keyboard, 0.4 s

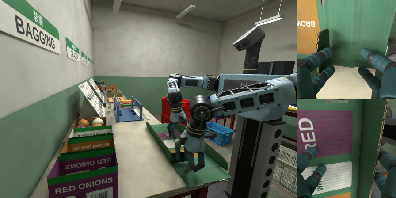R 190 329 705, 23 97 7, 94 -24 26, 87, tips 19 -55 130, 19 48 132, -19 48 131, -19 -45 132. L 148 318 435, -6 98 20, 26 21 -94, 42, tips 18 29 131, 19 -29 131, -19 -29 131, -19 29 131. Base. Camera 1158, 1 19 98, 100 -3 0

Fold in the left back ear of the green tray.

R> a1 w1 x15 ring 0 -1 -1 L> d10 r7 s9 z2
